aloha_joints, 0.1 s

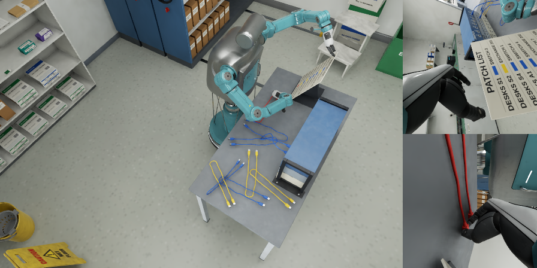R joints 59 9 -82 78 108 -66 -142, 329 126 813, 3 73 -69, -100 4 0, 0, tips 15 36 124, 16 60 125, 7 44 68. L joints 92 66 -51 107 84 -76 -33, 539 326 1181, 50 27 -82, -48 88 0, 46, tips 15 -5 124, 15 -88 126, 6 -44 74. Torso joints 295. Base. Camera 739 -1249 2526, -36 39 -85, 82 57 -9
[1.597, 1.151, -0.885, 1.871, 1.466, -1.323, -0.573, 0.48, 0.015, -0.005, 0.124, 0.015, -0.088, 0.126, 0.006, -0.044, 0.074, 1.027, 0.150, -1.425, 1.361, 1.886, -1.146, -2.470, 0.00, 0.015, 0.036, 0.124, 0.016, 0.060, 0.125, 0.007, 0.044, 0.068, 0.295, 0.000, 0.000, 0.000]

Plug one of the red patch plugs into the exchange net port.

[1.597, 1.151, -0.885, 1.871, 1.466, -1.323, -0.573, 0.48, 0.015, -0.005, 0.124, 0.015, -0.088, 0.126, 0.006, -0.044, 0.074, 1.027, 0.150, -1.425, 1.361, 1.886, -1.146, -2.470, 0.00, 0.018, 0.062, 0.112, 0.021, 0.032, 0.112, 0.007, 0.044, 0.065, 0.295, 0.000, 0.000, 0.000]
